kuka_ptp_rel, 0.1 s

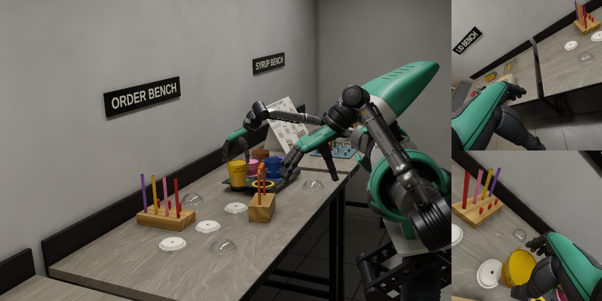R joints 112 64 -82 96 -112 81 -132, 610 -336 207, 0 0 -100, 96 -28 0, 81, tips 15 0 125, 21 98 127, 4 94 125, -13 93 121, -28 94 107. L joints -39 87 111 118 101 -109 27, 342 385 367, 0 0 -100, -100 0 0, 96, tips 15 12 123, 21 -106 124, 4 -106 125, -13 -107 122, -28 -104 102. Torso joints 171. Base. Camera 378 1559 751, 14 -96 -26, -99 -13 -5

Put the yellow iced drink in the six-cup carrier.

R: PTP_REL {A1 -0.12, A2 3.38, A3 0.60, A4 1.36, A5 0.03, A6 0.28, A7 -0.88}
R: GRIP(66.3)
L: PTP_REL {A1 -0.02, A2 -0.07, A3 -0.03, A4 0.06, A5 0.00, A6 0.04, A7 -0.01}
